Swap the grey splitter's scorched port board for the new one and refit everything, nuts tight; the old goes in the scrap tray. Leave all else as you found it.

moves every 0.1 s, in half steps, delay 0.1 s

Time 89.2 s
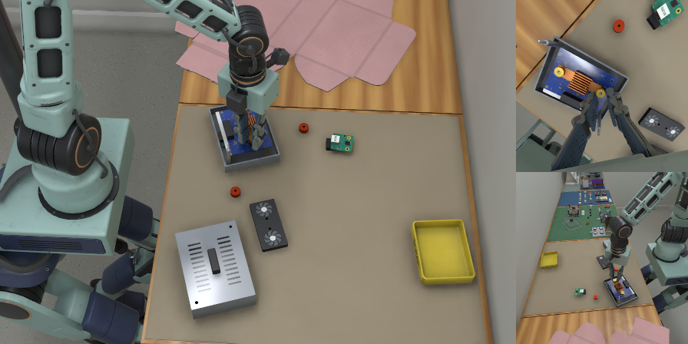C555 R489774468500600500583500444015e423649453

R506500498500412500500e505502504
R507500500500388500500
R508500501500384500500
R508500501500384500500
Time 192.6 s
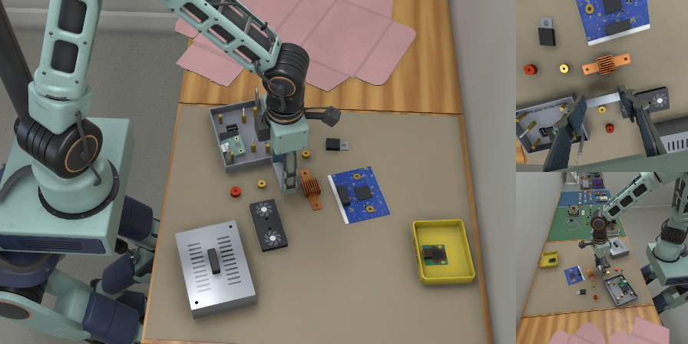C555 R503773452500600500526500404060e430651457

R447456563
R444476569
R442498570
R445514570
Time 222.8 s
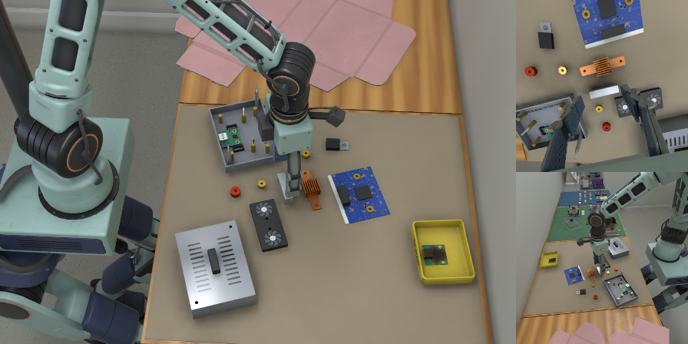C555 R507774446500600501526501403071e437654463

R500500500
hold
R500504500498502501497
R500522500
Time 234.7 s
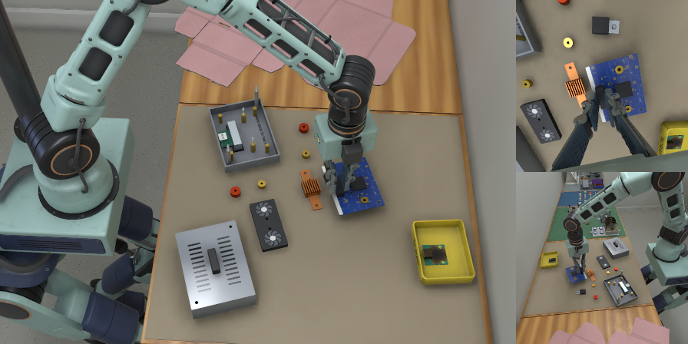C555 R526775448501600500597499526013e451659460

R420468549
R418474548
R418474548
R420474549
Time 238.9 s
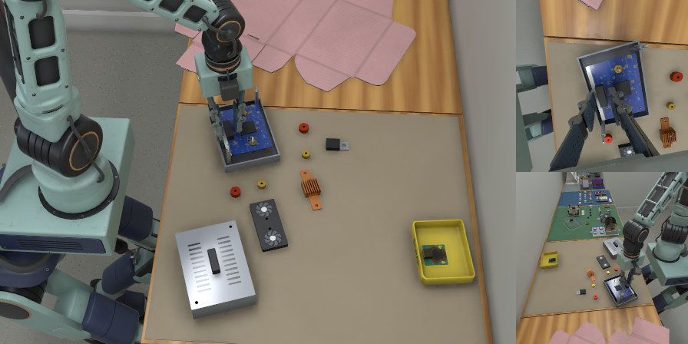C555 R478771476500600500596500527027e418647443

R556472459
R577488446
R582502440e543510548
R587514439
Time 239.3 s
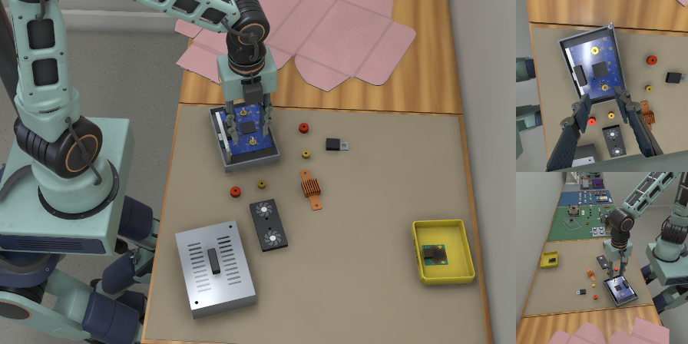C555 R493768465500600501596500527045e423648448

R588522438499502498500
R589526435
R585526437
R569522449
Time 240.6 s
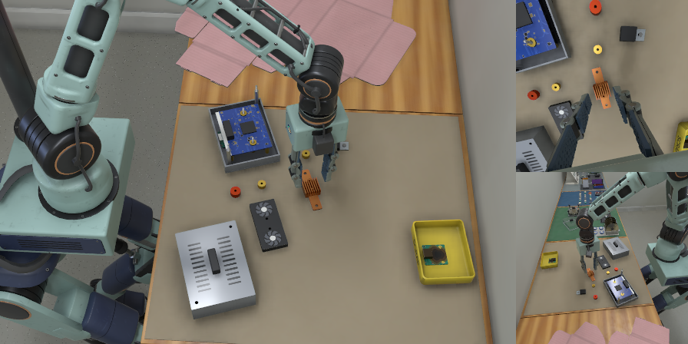C555 R519776447500600500597500526043e447657459

R500540500
R500524500
R498510501
hold
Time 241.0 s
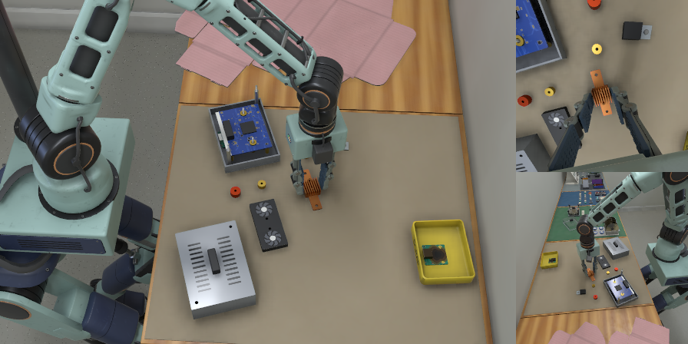C555 R519782447500600500597500526037e450659460

R500500500
R500500500500500500463
hold
hold
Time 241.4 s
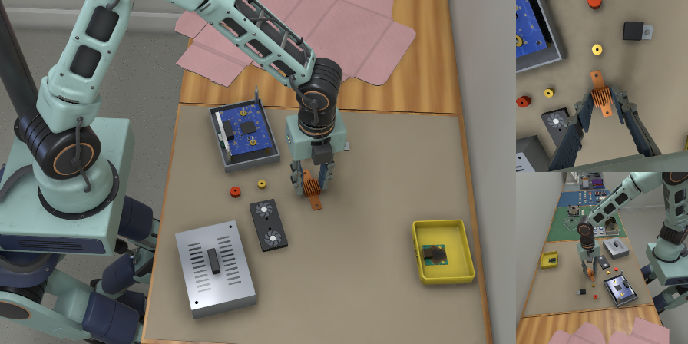C555 R519782447500600500597500526031e450659460

hold
hold
hold
R493484508
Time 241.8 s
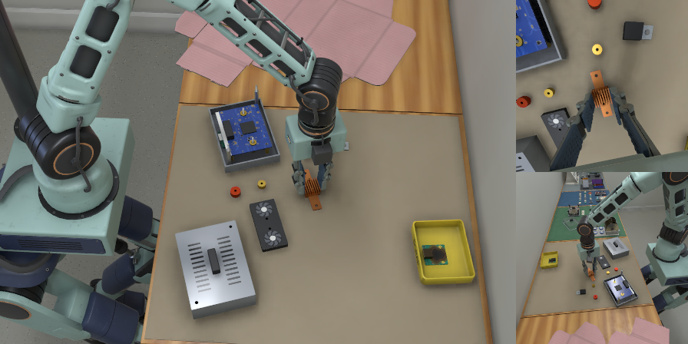C555 R519782447500600500597500526030e450659460

R483466517
R466454535
R451454551e435472496
R442458560
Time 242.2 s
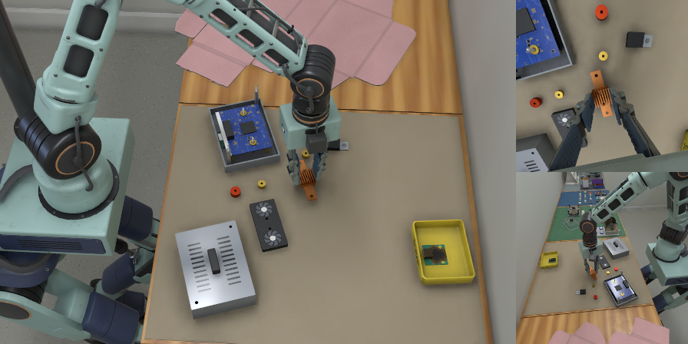C555 R512774454501600500597499526030e440654458

R439464562
R439470562
R437476563
R437484563
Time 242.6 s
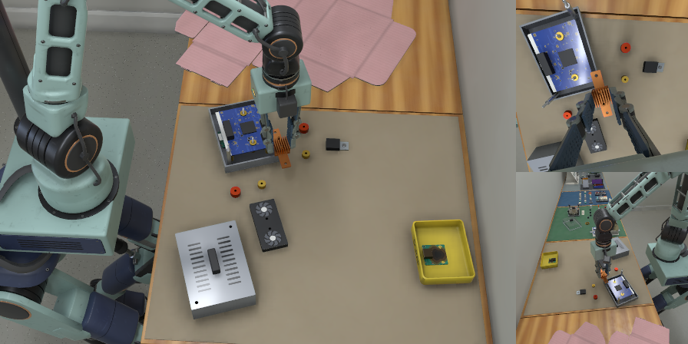C555 R501768466501600500597499526030e426649453

R439490562
R452498550
R468502534501498502500
R485502516
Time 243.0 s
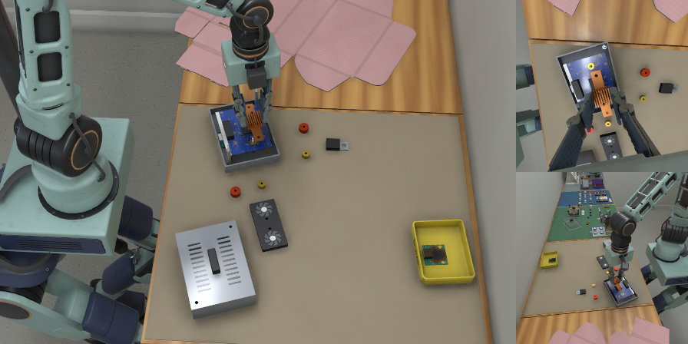C555 R489767478501600500597500526030e421648449

hold
hold
hold
hold
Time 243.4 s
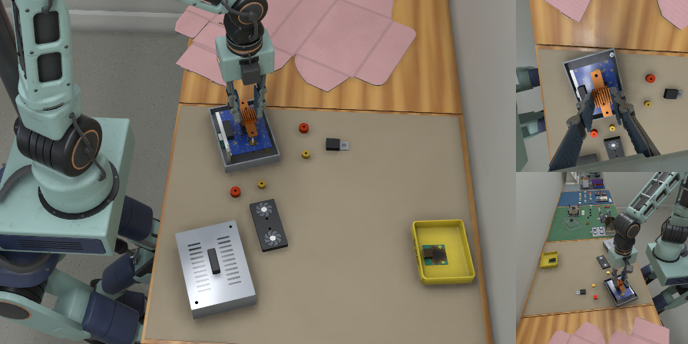C555 R488767479500600500596500526030e421648449

R500506500
R500510500
R500512500
R500510500
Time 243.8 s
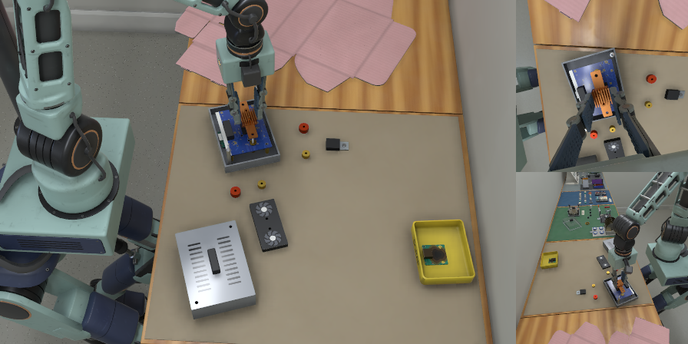C555 R488769479500600500596500526030e422648450

R500510500
R500510500
R500514500
R500518500
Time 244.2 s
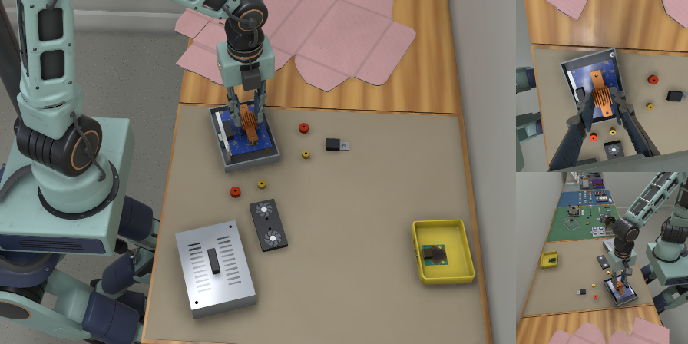C555 R488771479500600500596500526030e423648452

R500516500
R500512500
hold
hold
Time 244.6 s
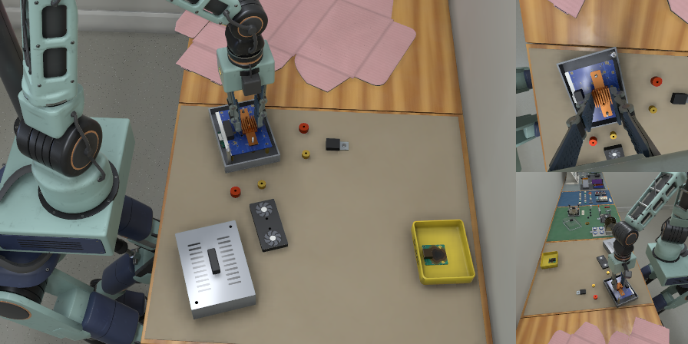C555 R488774479500600500596500526030e424649454

R500502500500500500510
R500502500500500500506
hold
hold
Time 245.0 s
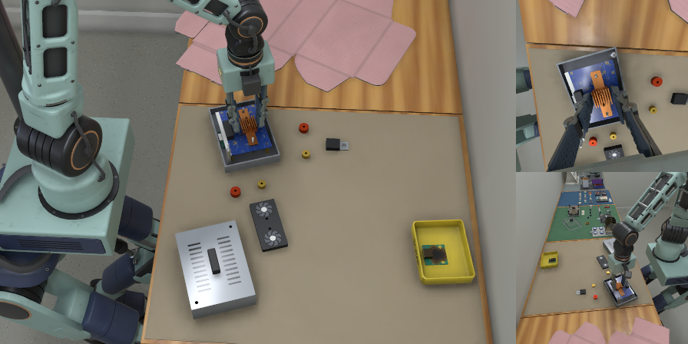C555 R488774479500600500596500526036e424649454

hold
hold
R500480497
R502462489500496500493
R510466466500486500500
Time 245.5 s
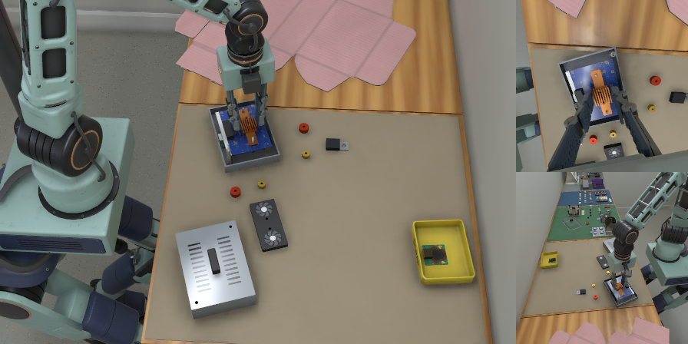C555 R488769477500600500596500529034e422648450

R516486441500476500500
R520508423498470501500
R523522416500468500500
R524530415499466498500
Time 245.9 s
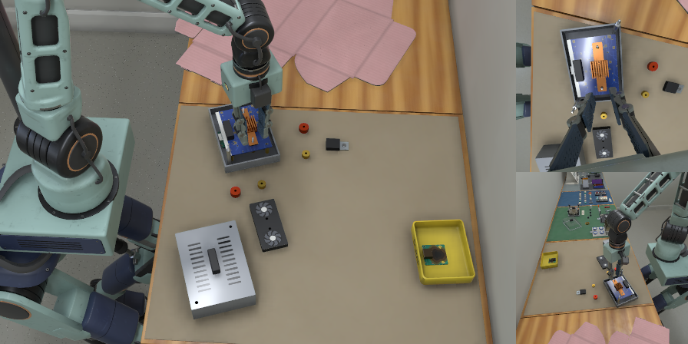C555 R492771463500600501588500547029e423648447

R523530416499466498500
R517526433497472500500
R514518452497482500500e521506515
R507510475500490500500
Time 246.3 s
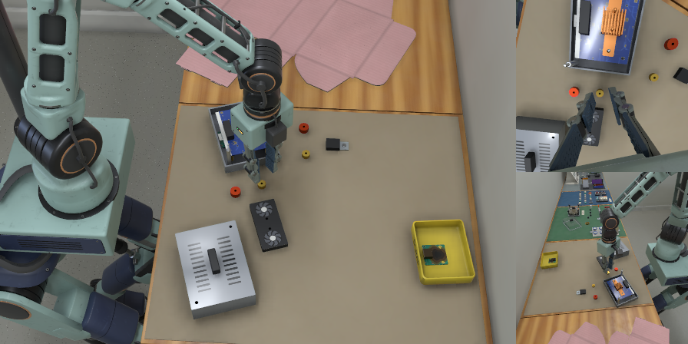C555 R496776448500600500577500564029e429649449

R502502493500496500500
hold
hold
hold
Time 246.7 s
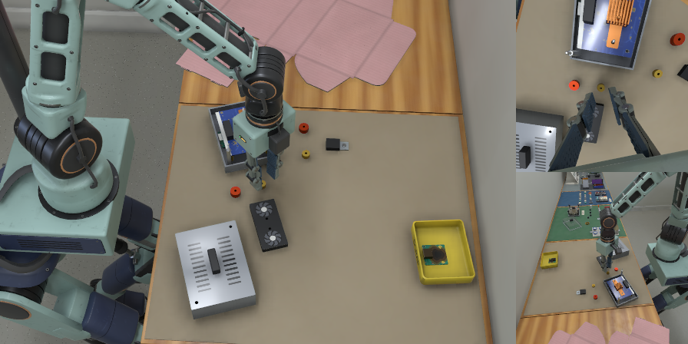C555 R496776447500600500576500565029e429649450

hold
R500522500500500500492
R498540501
R500538500
R500522500
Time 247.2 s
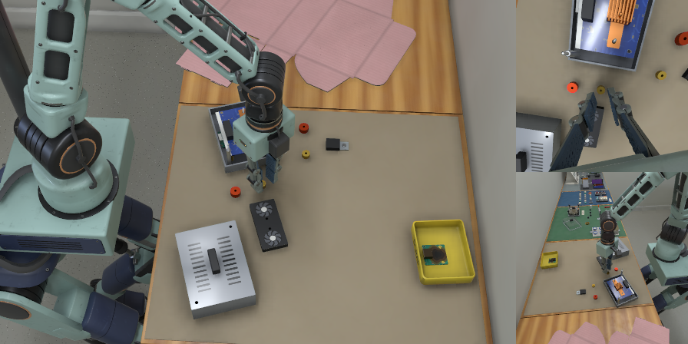C555 R496782448500600500576500565021e434651453

R500512500
hold
hold
R500498500500500500479
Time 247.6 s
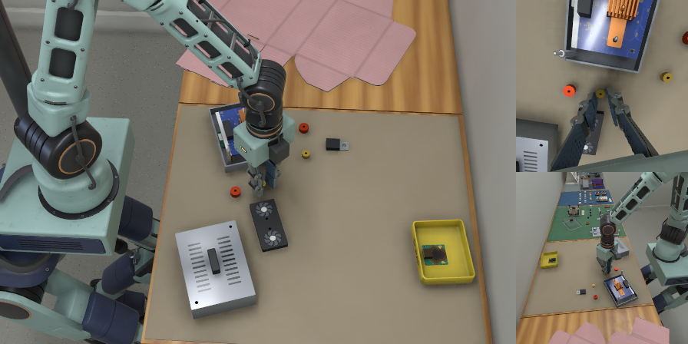C555 R496784448500600500576500565021e435651454

hold
R500500500
hold
hold
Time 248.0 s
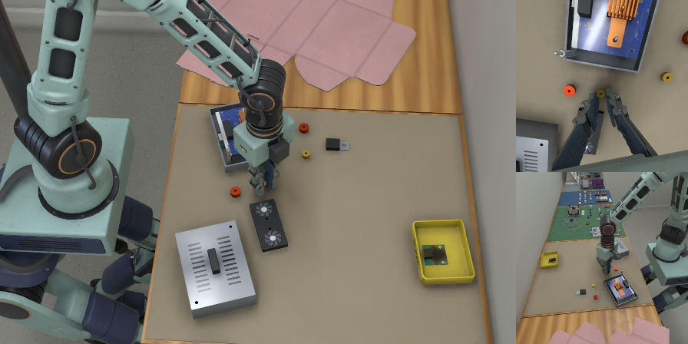C555 R496784448500600500576500565016e435651454

hold
hold
hold
R497480510500494500500
R495460524500488500500
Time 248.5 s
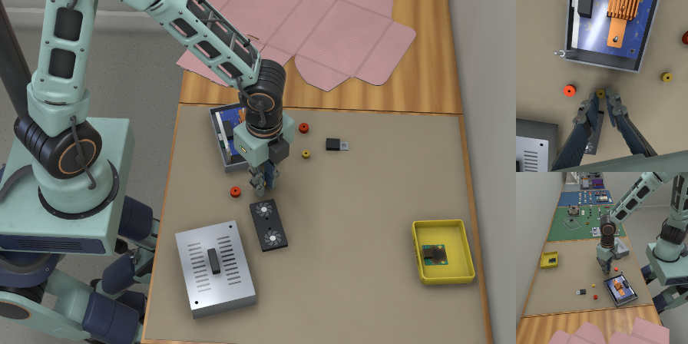C555 R496782448500600500575500566015e433651453

R492446543499476498500
R489446560500464500500
R487450569500460500500
R487460567501460502500
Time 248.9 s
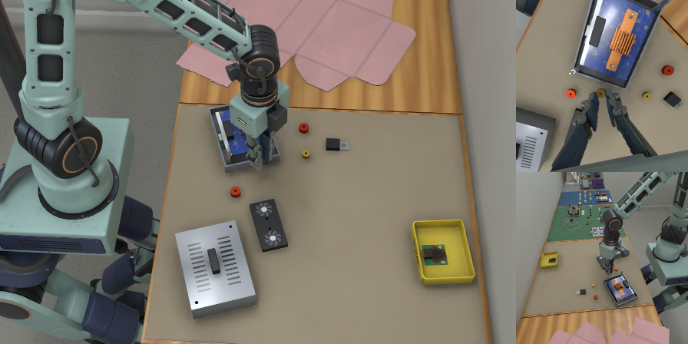C555 R493770462501600499555500584015e424648447

R489480553501468502500
R492498540501476502500
R497504522
R499502508
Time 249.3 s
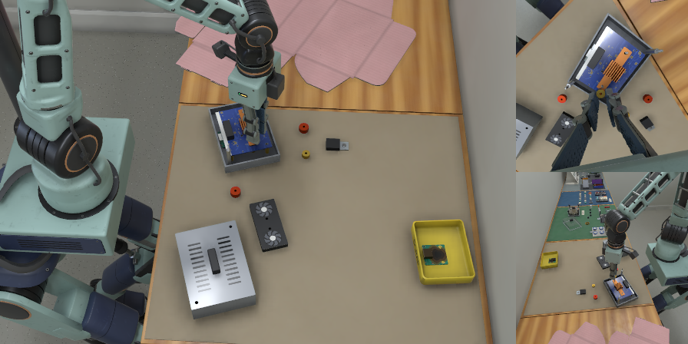C555 R492769469500600500542500591015e423648448

R500500500502500499500
hold
hold
R500504500
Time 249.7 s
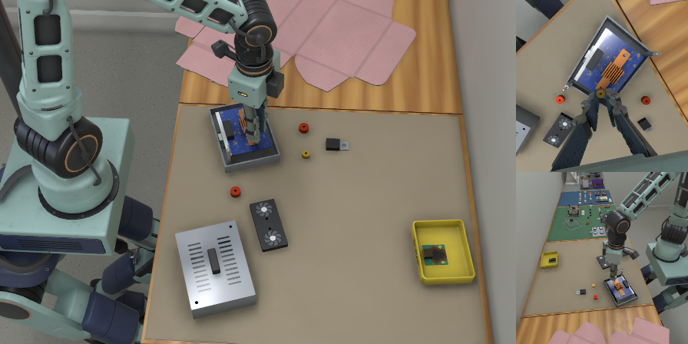C555 R492769469500600500542500591015e423648448

R500508500
R500510500
R500510500
R500512500
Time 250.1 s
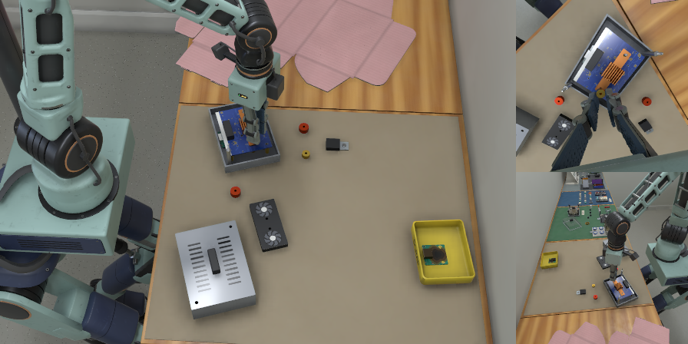C555 R492771469500600500542500591015e424648449

R500512500
R501508502
R501506502
hold
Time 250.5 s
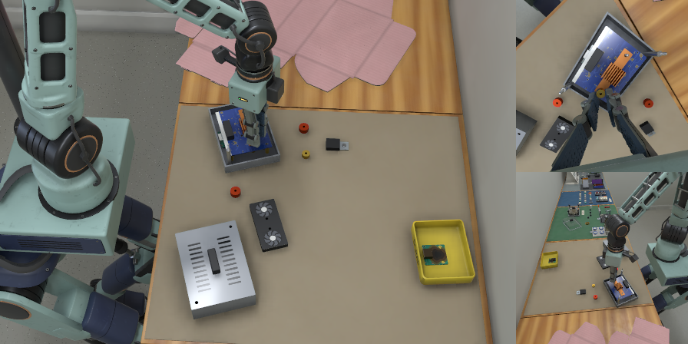C555 R492773469500600500542500591015e425648450

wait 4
R502498499
hold
hold
hold
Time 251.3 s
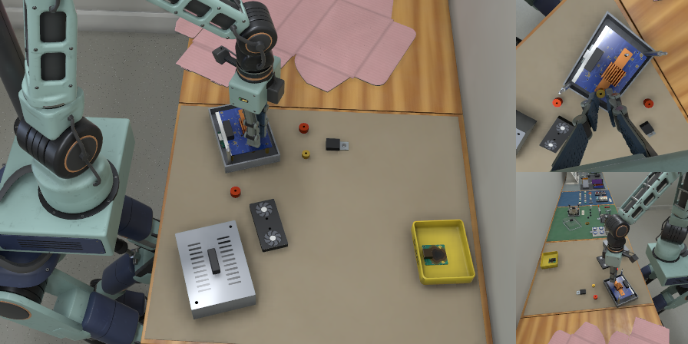C555 R492773469500600500542500591015e425648450

R501504502
R501508502
R500510500
R500506500500508500500
R498502497500546500500
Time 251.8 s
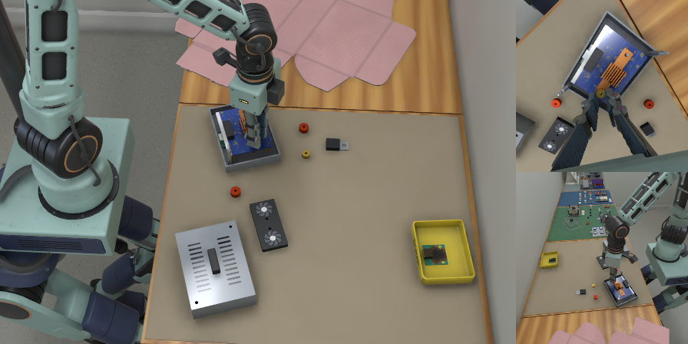C555 R492774469500600500543500591015e426649451

R496502495500588500500e494502509
R494502495500608500500
R492502496500612500500
R493502498501612502500
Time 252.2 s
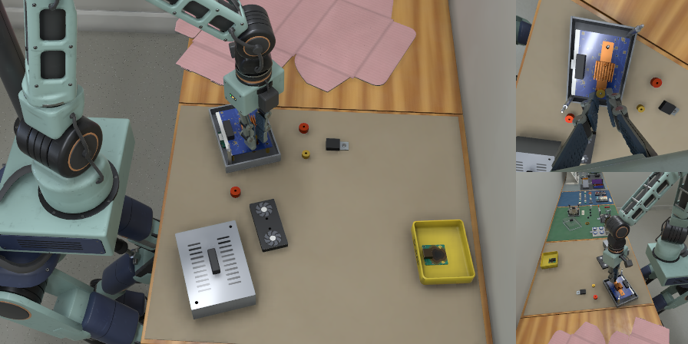C555 R492774468501600500588499547015e425649452

R492502499501612502500
R493502500501610502500
R492502503500606500500e495500511
R494502502500574500500e495502511
